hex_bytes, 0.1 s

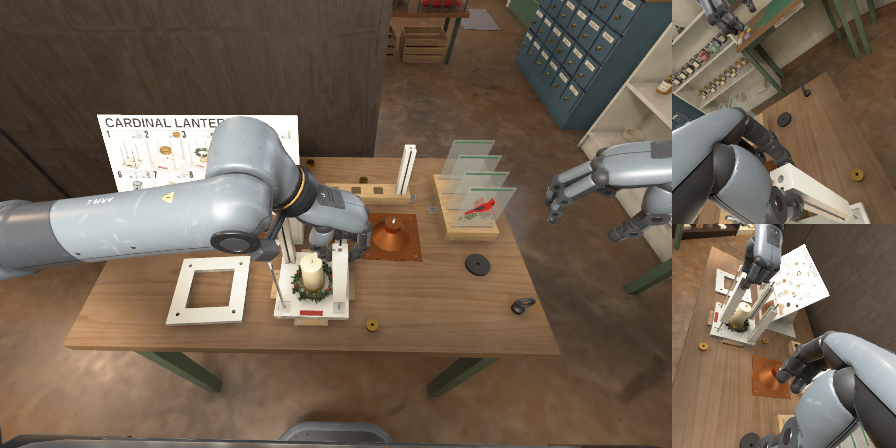R 336 329 255, -1 100 0, -86 -1 52, 56, tips 17 10 123, 27 83 125, 6 83 125, -13 40 67. L 8 415 260, -1 100 1, -98 -1 -22, 9, tips 17 -28 123, 25 -61 124, 6 -45 63, -14 -42 57. Base. Head 1 53. Camera 1497, 0 80 60, 100 0 0

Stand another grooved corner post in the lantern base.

8008008008008008006888008008008008008008008008008008008008017FC8C0800800800FFF800800800800800800800800800800800800800800800800800
